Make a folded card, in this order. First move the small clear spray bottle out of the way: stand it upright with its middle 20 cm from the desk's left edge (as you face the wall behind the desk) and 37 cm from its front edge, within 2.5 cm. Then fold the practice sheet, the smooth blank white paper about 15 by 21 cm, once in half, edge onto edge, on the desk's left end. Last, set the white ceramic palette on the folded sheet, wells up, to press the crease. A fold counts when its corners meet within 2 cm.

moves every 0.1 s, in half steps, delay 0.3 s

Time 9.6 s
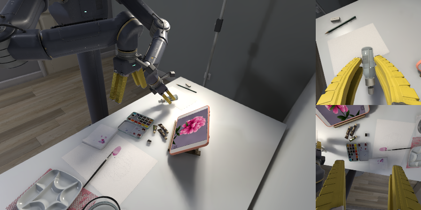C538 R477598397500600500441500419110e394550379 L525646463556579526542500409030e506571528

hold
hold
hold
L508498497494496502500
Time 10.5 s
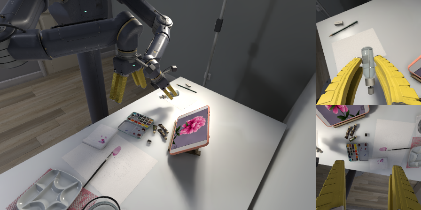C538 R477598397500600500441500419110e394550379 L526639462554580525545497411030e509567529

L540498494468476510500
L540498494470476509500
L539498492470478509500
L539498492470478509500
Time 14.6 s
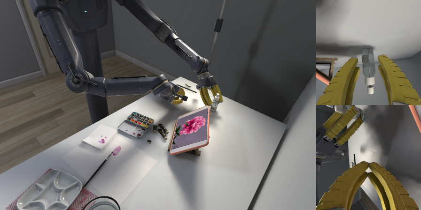C538 R540643458556564552453577456000e420605426 L586645452535564432589500546052e514585558

R500542500 L472454554e522508597
R500546500 L461440566502504499500
R500540500500502500500 L446442572507510495500
R498530501 L433450571510516490500
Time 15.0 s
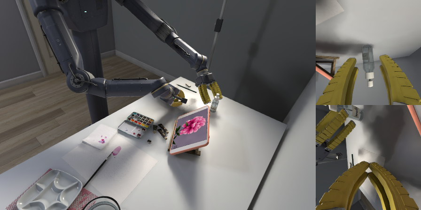C538 R540647458556564552453577456000e420606427 L584641456536564432589500546061e515587564

R486516508 L424464563516524484500
R471508515498504501500 L421476555519528482500
R459508521498506501500 L422484550519530479500
R454506525500506500500 L422486550519530479500
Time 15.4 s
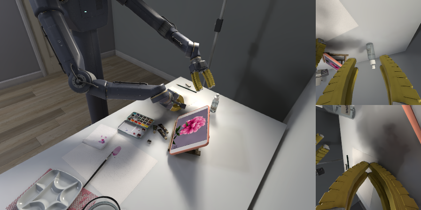C538 R540654458556564552453577457000e421608431 L572630471535566433591492540061e519587587

R452506526500506500500 L422490550521530481500
R452506526500506500500 L421494548521528481500
R452508526501506502500 L422500550521528481500
R452508526501504502500e451524510 L422506550521530481500
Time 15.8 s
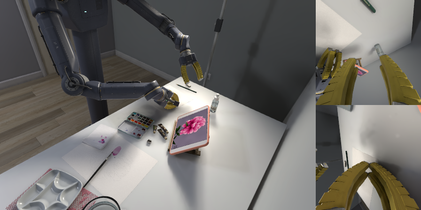C538 R532654463559564550451577458000e413611429 L557626481532570436595474519061e519585602

R452506526500504500500e451522510 L424512548521530481500
R452506526500506500500e451520510 L422516550519528479500
R457508523e457516508 L422520550519528479500
R464504518500504503500 L422524550521528481500
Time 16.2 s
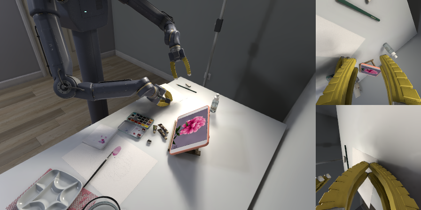C538 R523654467561564547450577460000e403616430 L541626491530574440591459496061e519583612

R480490507 L422526550521528481500
R500476493 L422526550521528481500
R525476470 L424526551521528481500
R535494456 L425526550521528478500
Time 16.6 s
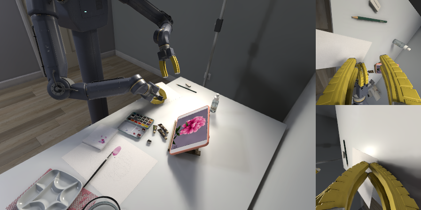C538 R515654472562564545448576462000e394619431 L525630502530577444581449473061e517582620

R526516464 L422526550521528478500
R510528486 L427528546521528481500
R500522497 L443546530517524483500
R500510500 L466566507514520485500e485526486
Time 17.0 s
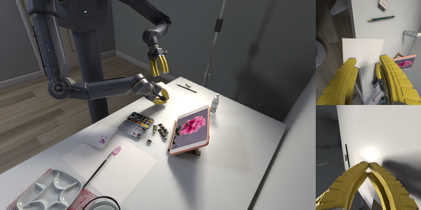C538 R520651465561565545448576462000e397616428 L509635512532580449565443450061e514584625

L496576483
L517572469503504498500
L523558470
L517540476
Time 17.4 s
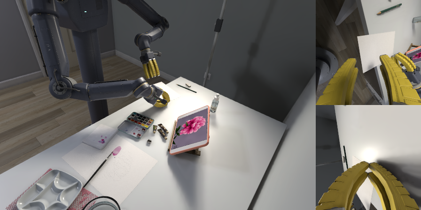C538 R520654465562564545448577462000e398616429 L499645517534582453549442434061e510589625

L511520488
L504508495
hold
hold
